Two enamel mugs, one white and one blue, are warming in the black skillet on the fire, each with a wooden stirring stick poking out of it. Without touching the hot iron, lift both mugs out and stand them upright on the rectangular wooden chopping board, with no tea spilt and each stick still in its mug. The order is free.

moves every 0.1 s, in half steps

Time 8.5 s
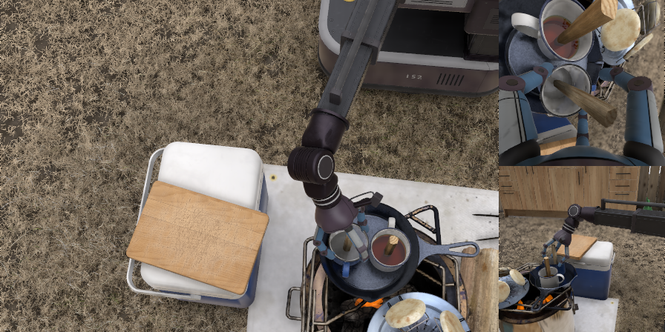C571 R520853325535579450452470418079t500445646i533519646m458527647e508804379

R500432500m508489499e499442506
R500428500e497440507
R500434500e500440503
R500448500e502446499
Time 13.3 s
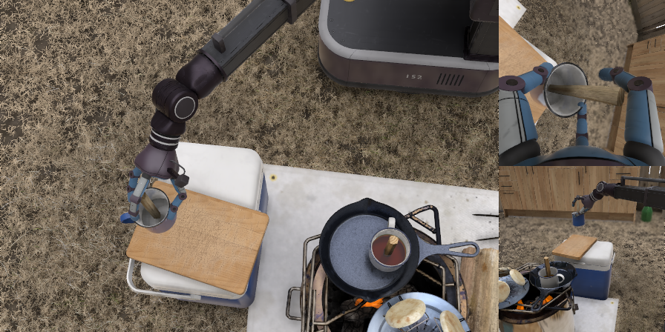C571 R411827341465560428409460511079t500445646i533519646m456525647e450791404

R500548500e502546499
R500564500e499556496
R500572500e498560494
R500572500e498560494
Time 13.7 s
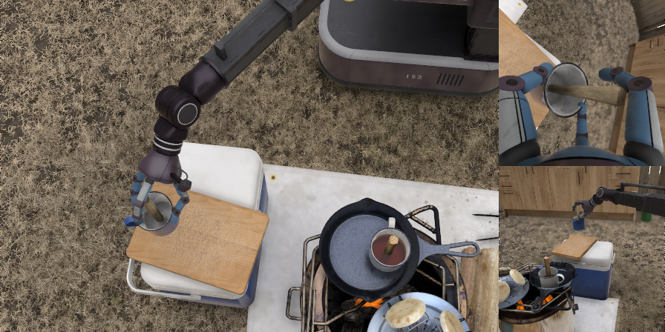C571 R411836341465560428409460511080t500445646i533519646m456525647e450799403

R501568502e500560497
R501568502e500560500
R501564502e500560500
R500566500e499560498
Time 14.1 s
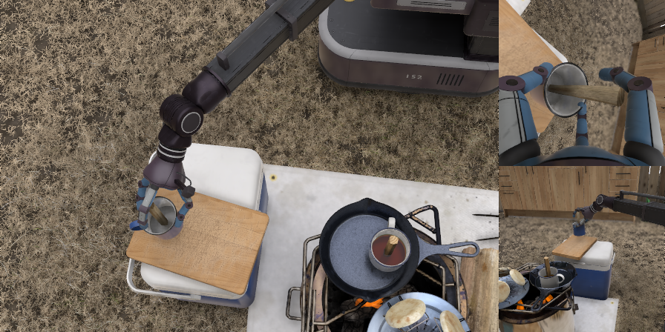C571 R412846341466561429409460510080t500445646i533519646m456525647e450809403

R500564500e500560500
R500558500e501560502
R500544500e504550505
hold
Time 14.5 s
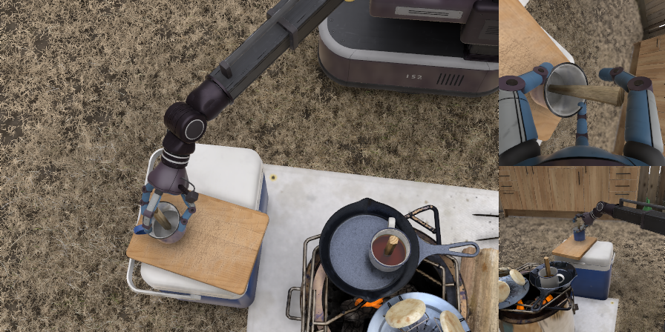C571 R412856341465560428409460511080t500445646i533519646m456525647e450819404

Rm509490498
hold
hold
Rt500506500m506493499
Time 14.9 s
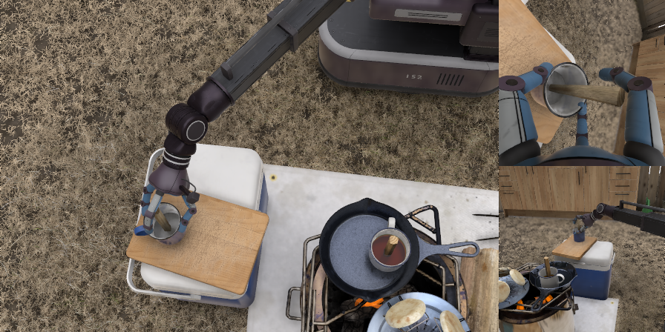C571 R412857341465559428409460511079t500445646i533519646m457525647e451820404

Rt500502500m502498500
Rt500499500i501500500m499500500
Rt500499500i502501500m499500500
Rt500498500m498500500
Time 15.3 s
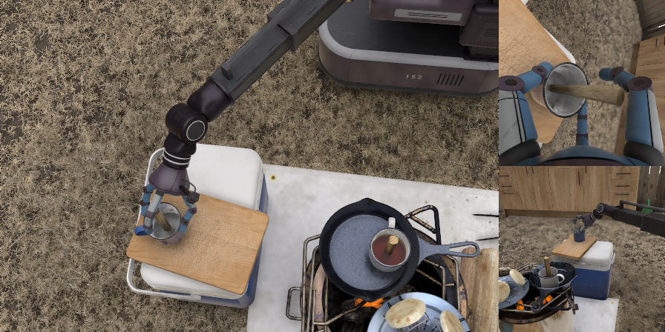C571 R412857341465559428409460511082t500443646i533519646m456526647e451820404

Rt500498500i503502500m498501500
Rt500494500i508505500m494503500
Rt500490500i517510501m490505500
Ri518511501m491505500
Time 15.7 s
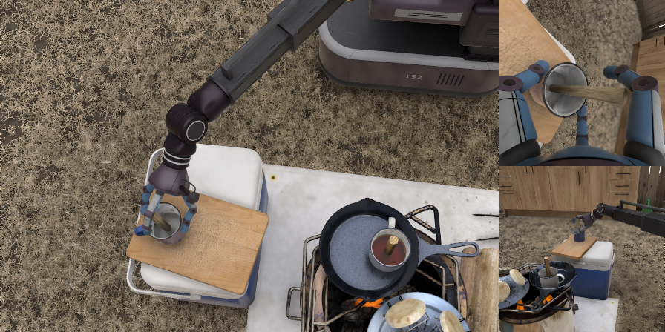C571 R412857341465559428409460511097t500436647i542524646m450529647e451820404

Rt500497500i513508500
Rt500502500
Rt500503500
hold
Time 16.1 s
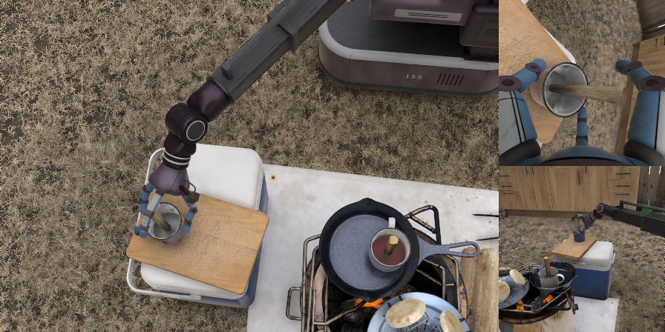C571 R412857341465559428409460511112t500435646i555532647m445532647e451820404

Rt500501500
hold
hold
hold
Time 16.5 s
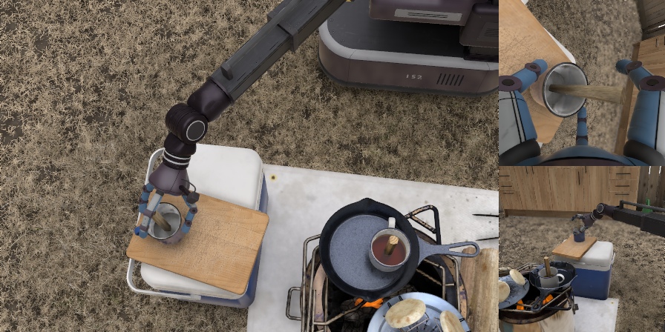C571 R412857341465559428409460511112t500436646i555532646m445532647e451820404

hold
hold
R500494500e500494500
R500482500e500482500
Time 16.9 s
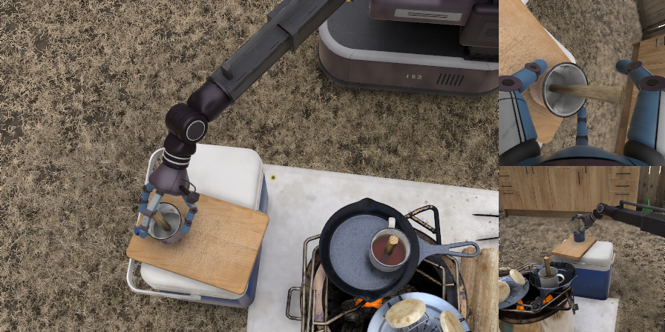C571 R412857341465559428409460511112t500436646i555532646m445532647e451820404

R500464500e500466500
R500448500e501452502
R500434500e502444503
R500428500e504440505
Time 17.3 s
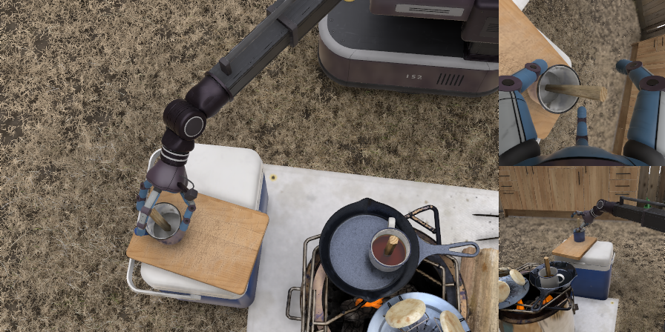C571 R412850341465559427409460511112t500436646i555532646m445532647e451814404

R498428501e504440505
R498430501e502440503
R498434501e501440502
R500434500e501440502
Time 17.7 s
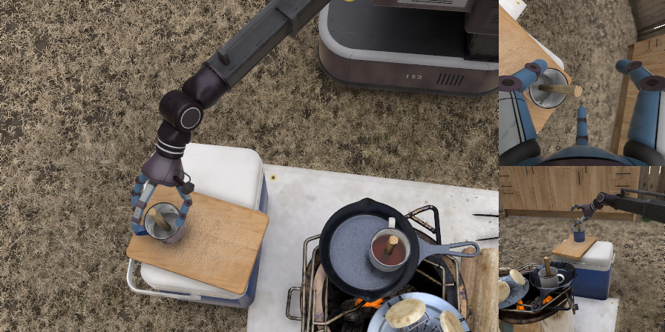C571 R411839341465558427409459512112t500436646i555532646m445532647e451803404

R500434500e503440500
R500434500e503440500
R500434500e503440500
R500434500e501440502
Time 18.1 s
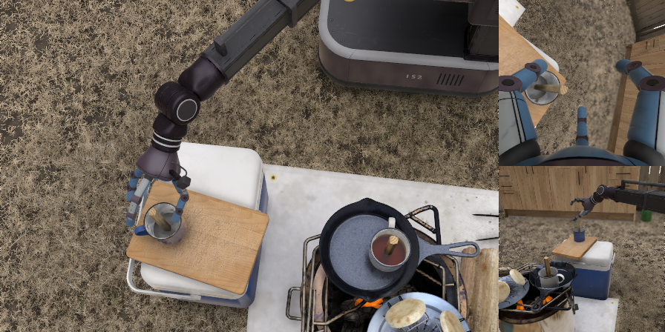C571 R411829341465558427409459512112t500436646i555532646m445532647e451793404

R500438500e502440499
R500448500e499442496
R500462500e499458496
R500480500
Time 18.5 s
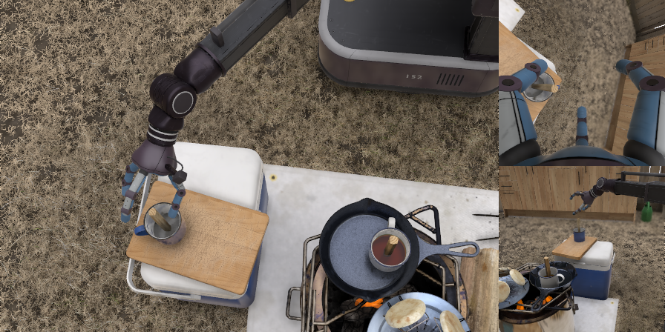C571 R411820341465559427409460511112t500436646i555532646m445532647e451784404

hold
hold
hold
R513500501t500498500i502501500m498501500
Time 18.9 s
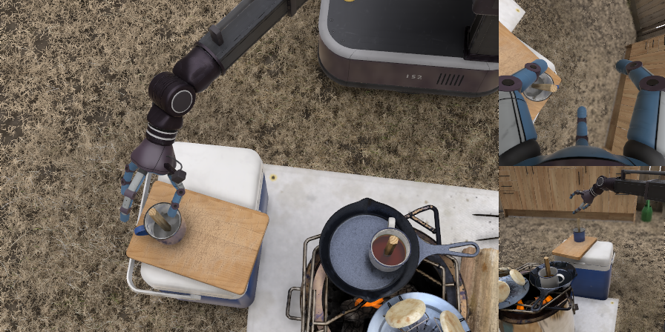C571 R411820341465560428409460511112t500436646i555532646m445532647e450783404

R530500500500498500500
R563502499500496500500i502501500
R591502496502494499500
R618504496502492499500
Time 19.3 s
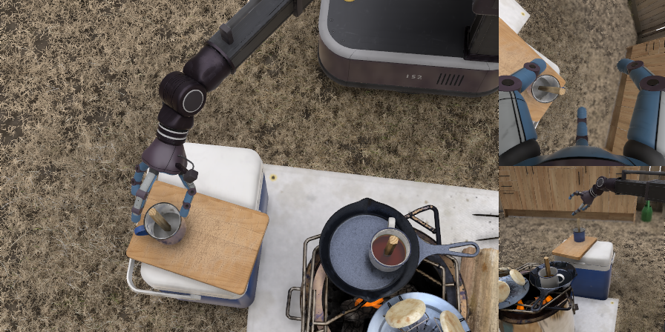C571 R419820341466560427409460509116t500434646i557533647m443533647e457783404

R631504496503492500500
R641504497503490500500
R642502495502490499500
R644504494502490499500
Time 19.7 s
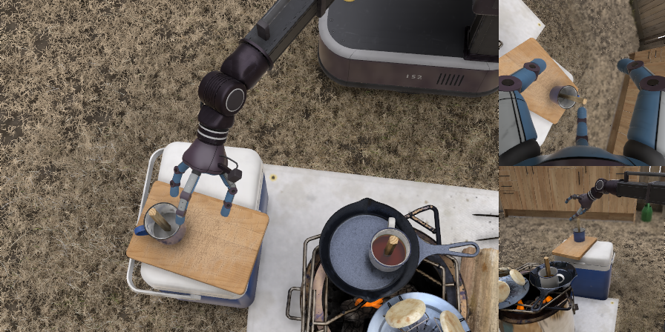C571 R441821340470561427409460504116t500434646i557533647m443533647e475783405

R644504494502490499500
R645504496502490499500
R644504497502490499500
R644504497502490499500
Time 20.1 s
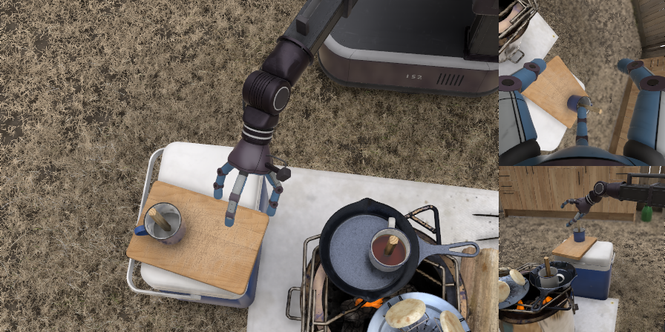C571 R465821339474562426408460499116t500434646i557533647m443533647e494783406

R642504495502490499500
R644504494502490499500
R644504494502490499500
R644504494502490499500
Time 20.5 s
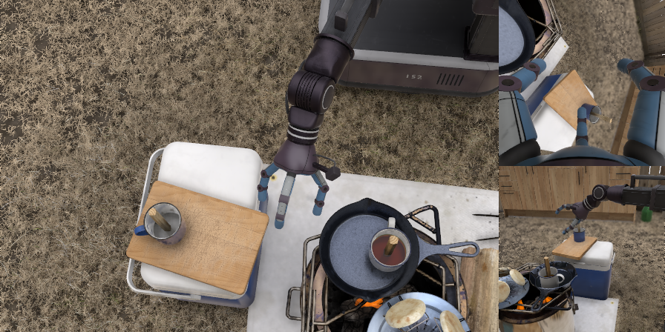C571 R489822339478563425408461494116t500434646i557533647m443533647e513783407

R644504494502490499500
R645504496502490499500
R645504496502490499500
R644504497502490499500
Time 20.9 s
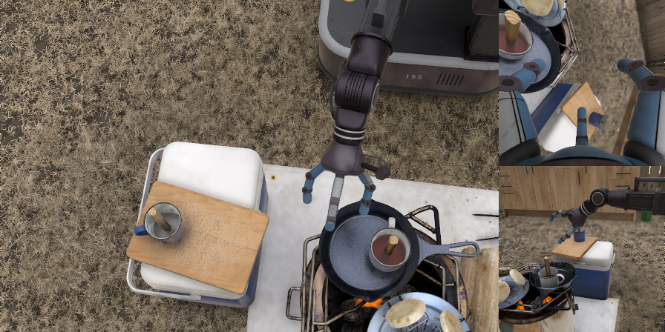C571 R512822338483564425409461488116t500434646i557533647m443533647e531783408

R641504497502490499500
R631502496502490499500
R615502495502492499500
R586502497502494499500
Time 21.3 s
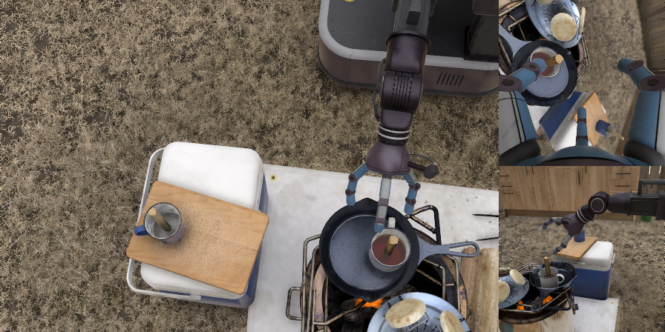C571 R534823337487565425409462483116t500434646i557533647m443533647e547783408

R559502497
R532500499
R514500499500498500500
R506500501
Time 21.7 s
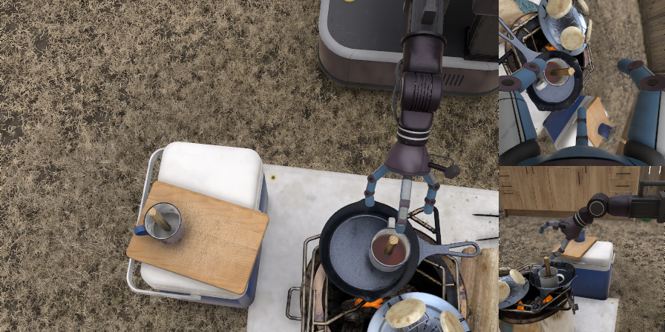C571 R542823337488565425409462482116t500434646i557533647m443533647e553783408

hold
hold
hold
R500504500
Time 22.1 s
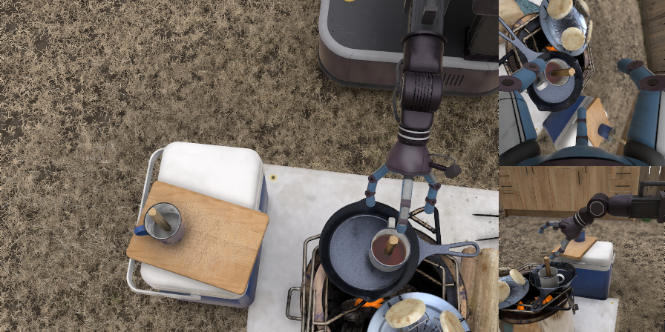C571 R542823337488565425409462481116t500434646i557533647m443533647e553783408

R500516500e500516500
R500532500e500534500
R500552500e498546497
R500568500e498556494
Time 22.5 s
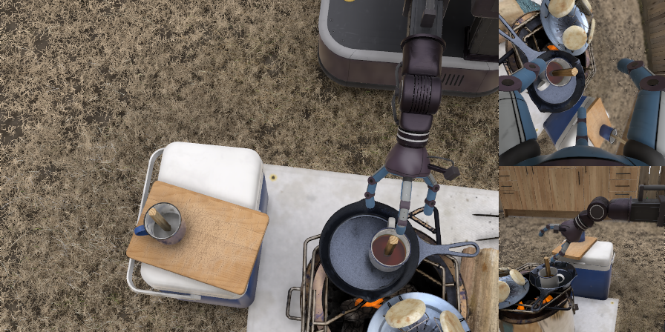C571 R542827337488565425409462481116t500434646i557533647m443533647e553787408

R500572500e498560494
R500572500e498560494
R500568500e499560498
R500566500e499560498
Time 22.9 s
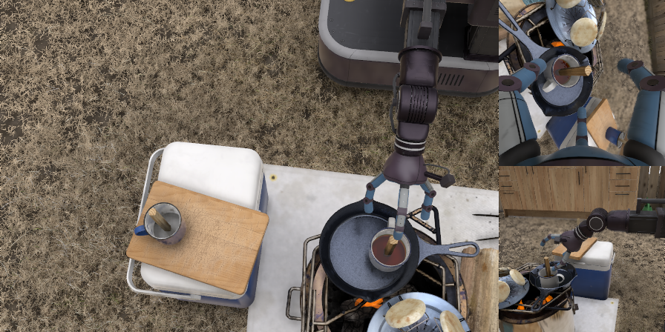C571 R542838337488566426409463481116t500434646i557533647m443533647e553797407

R500560500e500560503
R500548500e499554506
hold
hold
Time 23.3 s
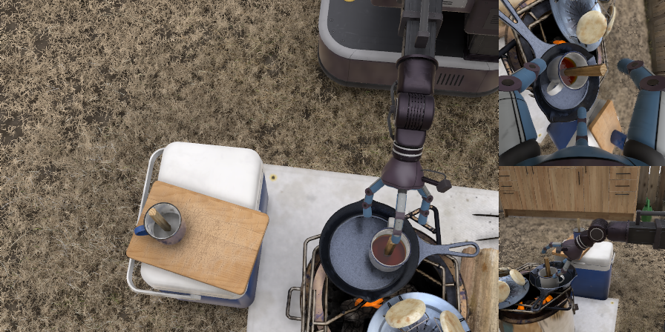C571 R542846337488565425409462481116t500434646i557533647m443533647e553806408

hold
hold
R497502490
R494506477503500500500
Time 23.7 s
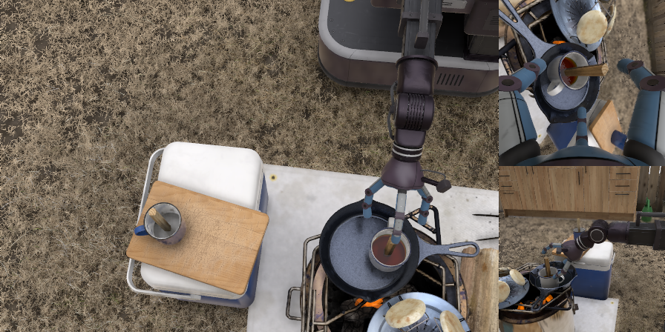C571 R542846336488565425409462481116t500434646i557533647m443533647e553806407

R490516455509500499500
R488524439518500497500
R488534432524500495500
R490538438528500494500
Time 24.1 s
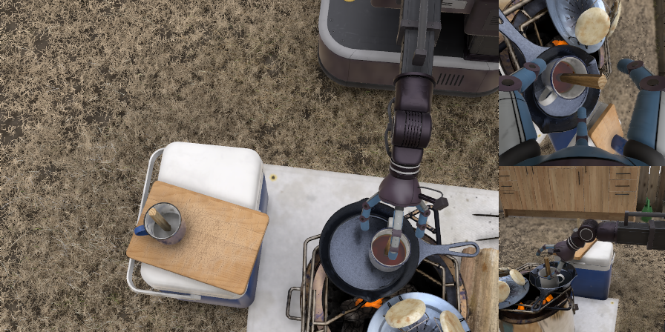C571 R540850328489570430409464479116t500434646i557533647m443533647e550807396

R490536453526500496500
R494530467523500498500
R498520480518500497500
R499514488512500499500
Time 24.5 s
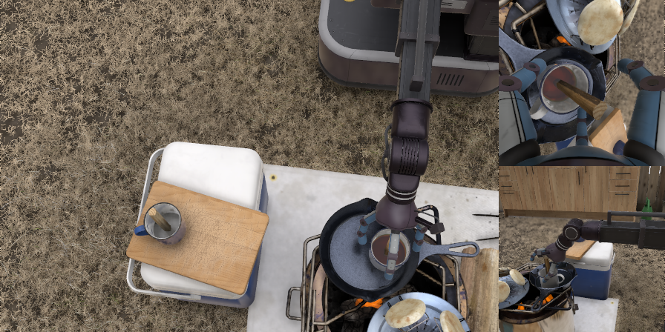C571 R539856322490579440408469474116t500434646i557533647m443533647e548807384

hold
hold
hold
Rt500504500i497498500m502499500
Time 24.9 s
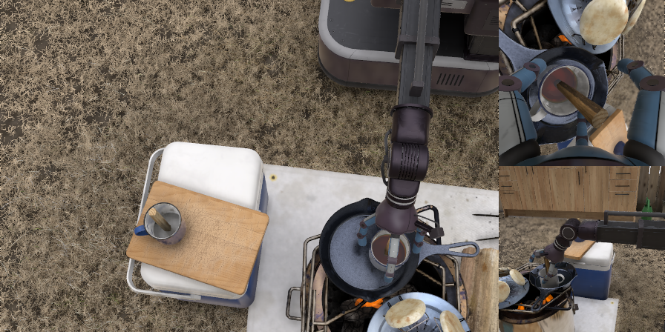C571 R539857321491581442408470473116t500434646i557533647m443533647e548807382

Rt500510500i493496500m507496500
Rt500512500i489494500m510494500
Rt500509500i489494500m510494500
Rt500499500i489494500m510494500
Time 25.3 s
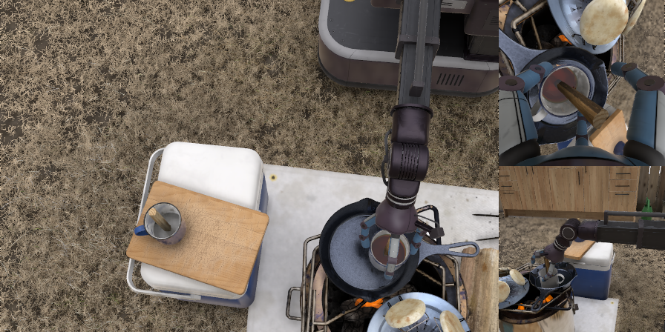C571 R539857321491581442408470473094t500445646i547527646m452528647e548807382

Rt500494500i499499500m501499500
Rt500499501i497498500m504498500
Rt500503501i496497500m506497500
hold
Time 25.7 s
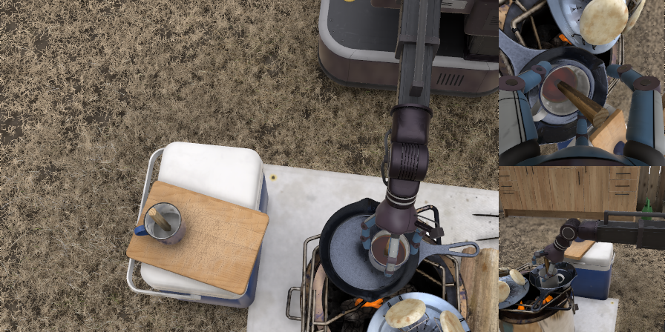C571 R539857321491581442408470473089t500442647i541524647m455526647e548807382

R501496502497500500500t500509499i491495499m511493499
R500492503496500501500t500510499
Ri494497499m510492498
hold
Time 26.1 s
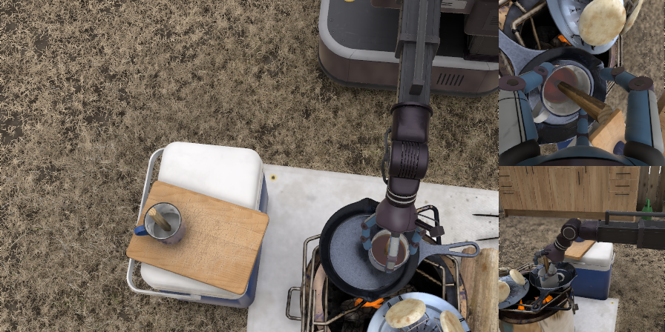C571 R539856322491580441408470474080t500445647i533519646m458527647e548806383

Rm509490499
Rm508490499
R501500502
hold
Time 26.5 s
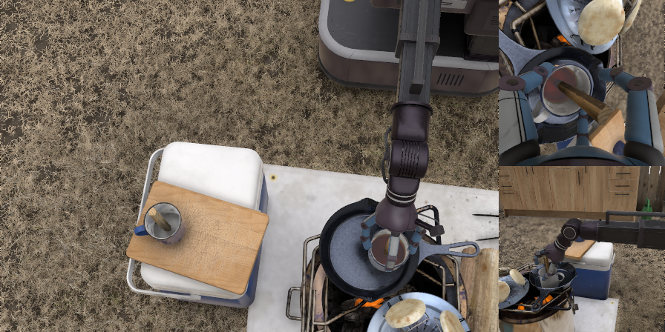C571 R539856322490580440408470474079t500445647i532519645m458527647e548806383

R501494502
R500482500e500484503
R500464500e500466503
R500444500e499452506
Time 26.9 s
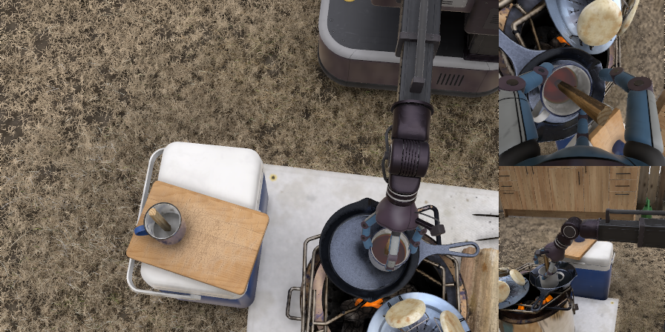C571 R539853322490580440408470474079t500445647i532519645m458527647e548804383

R500430503e500442510
R500426503m508489498e500440510
R501432502e501440504
R500448500e499446496
